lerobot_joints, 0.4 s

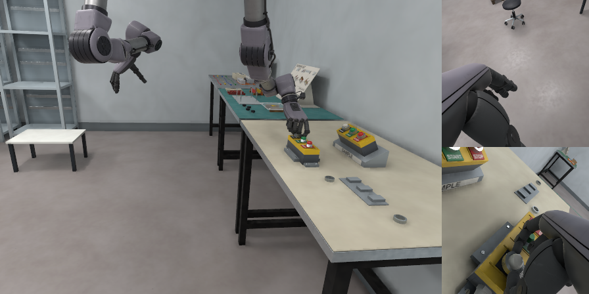R joints 19 -1 47 -24 -96 144, 392 -348 861, 0 0 -100, -75 -66 0, 13, tips 15 26 108, 23 65 110, 5 45 62, -12 42 56, -28 39 52. L joints -27 -4 126 -30 -96 123, 251 345 1023, 40 -8 -92, 49 -82 28, 96, tips 15 12 123, 26 -105 124, 5 -106 125, -16 -106 122, -40 -102 103. Torso joints 679. Base. Camera -776 -497 1211, 87 36 -34, 39 -92 4
{"right_j1.pos": 18.9, "right_j2.pos": -1.3, "right_j3.pos": 47.2, "right_j4.pos": -24.4, "right_j5.pos": -95.7, "right_j6.pos": 143.8, "right_grip.pos": 14, "right_thumb_x.pos": 14.8, "right_thumb_y.pos": 26.5, "right_thumb_z.pos": 108.1, "right_index_x.pos": 22.5, "right_index_y.pos": 64.8, "right_index_z.pos": 109.5, "right_middle_x.pos": 5.0, "right_middle_y.pos": 44.8, "right_middle_z.pos": 62.3, "right_ring_x.pos": -11.7, "right_ring_y.pos": 42.1, "right_ring_z.pos": 55.7, "right_little_x.pos": -27.6, "right_little_y.pos": 39.4, "right_little_z.pos": 51.5, "left_j1.pos": -27.1, "left_j2.pos": -4.2, "left_j3.pos": 126.1, "left_j4.pos": -29.6, "left_j5.pos": -95.8, "left_j6.pos": 122.9, "left_grip.pos": 100, "left_thumb_x.pos": 15.0, "left_thumb_y.pos": 12.0, "left_thumb_z.pos": 123.1, "left_index_x.pos": 25.9, "left_index_y.pos": -105.4, "left_index_z.pos": 124.4, "left_middle_x.pos": 5.0, "left_middle_y.pos": -106.2, "left_middle_z.pos": 125.3, "left_ring_x.pos": -16.1, "left_ring_y.pos": -106.4, "left_ring_z.pos": 121.7, "left_little_x.pos": -39.7, "left_little_y.pos": -102.0, "left_little_z.pos": 103.2, "t1.pos": 679.1, "forward.pos": 0.0, "left.pos": 0.0, "turn_left.pos": 0.0}

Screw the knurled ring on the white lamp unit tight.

{"right_j1.pos": 11.1, "right_j2.pos": -2.6, "right_j3.pos": 56.7, "right_j4.pos": -34.6, "right_j5.pos": -87.6, "right_j6.pos": 125.1, "right_grip.pos": 15, "right_thumb_x.pos": 14.9, "right_thumb_y.pos": 25.4, "right_thumb_z.pos": 108.1, "right_index_x.pos": 22.5, "right_index_y.pos": 65.8, "right_index_z.pos": 109.5, "right_middle_x.pos": 5.0, "right_middle_y.pos": 44.8, "right_middle_z.pos": 62.2, "right_ring_x.pos": -11.7, "right_ring_y.pos": 42.2, "right_ring_z.pos": 55.6, "right_little_x.pos": -27.7, "right_little_y.pos": 38.9, "right_little_z.pos": 51.6, "left_j1.pos": -27.2, "left_j2.pos": -4.2, "left_j3.pos": 126.2, "left_j4.pos": -29.5, "left_j5.pos": -95.8, "left_j6.pos": 122.9, "left_grip.pos": 100, "left_thumb_x.pos": 15.0, "left_thumb_y.pos": 11.9, "left_thumb_z.pos": 123.1, "left_index_x.pos": 25.9, "left_index_y.pos": -105.4, "left_index_z.pos": 124.4, "left_middle_x.pos": 5.0, "left_middle_y.pos": -106.2, "left_middle_z.pos": 125.3, "left_ring_x.pos": -16.1, "left_ring_y.pos": -106.4, "left_ring_z.pos": 121.6, "left_little_x.pos": -39.7, "left_little_y.pos": -102.0, "left_little_z.pos": 103.2, "t1.pos": 679.0, "forward.pos": -0.1, "left.pos": -0.3, "turn_left.pos": 0.0}
